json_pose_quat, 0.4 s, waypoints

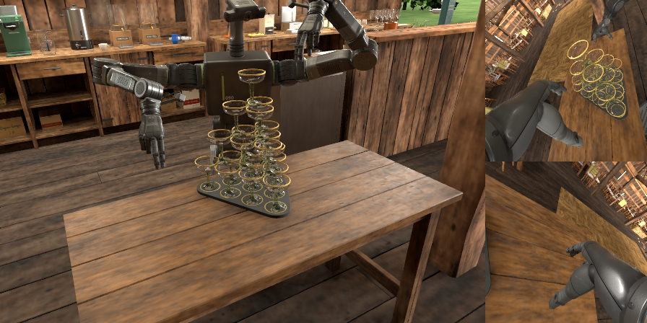R 524 -297 939, 0 0 -100, 100 10 0, 96, tips 15 -12 123, 24 106 124, 7 106 126, -10 40 66, -22 39 60. L 319 220 1211, 1 0 -100, -84 54 0, 96, tips 15 12 123, 24 -106 124, 6 -106 125, -10 -40 66, -21 -39 59. Base. Camera 1598 -119 1423, -90 8 -43, 9 100 -2
{"right": {"position": [0.524, -0.297, 0.939], "rotation": [0.002, -0.672, -0.740, 0.001], "gripper": 0.096, "thumb": [0.015, -0.012, 0.123], "index": [0.024, 0.106, 0.124], "middle": [0.007, 0.106, 0.126], "ring": [-0.010, 0.040, 0.066], "little": [-0.022, 0.039, 0.060]}, "left": {"position": [0.319, 0.220, 1.211], "rotation": [0.004, -0.478, 0.878, 0.000], "gripper": 0.096, "thumb": [0.015, 0.012, 0.123], "index": [0.024, -0.106, 0.124], "middle": [0.006, -0.106, 0.125], "ring": [-0.010, -0.040, 0.066], "little": [-0.021, -0.039, 0.059]}, "base": [0.000, 0.000, 0.000]}

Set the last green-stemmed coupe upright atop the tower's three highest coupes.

{"right": {"rotation": [0.001, -0.670, -0.743, 0.004], "middle": [0.007, 0.107, 0.126], "ring": [-0.010, 0.041, 0.066], "little": [-0.021, 0.039, 0.059]}, "left": {"position": [0.320, 0.218, 1.212], "rotation": [0.004, -0.478, 0.878, 0.001], "gripper": 0.095, "little": [-0.022, -0.039, 0.059]}}
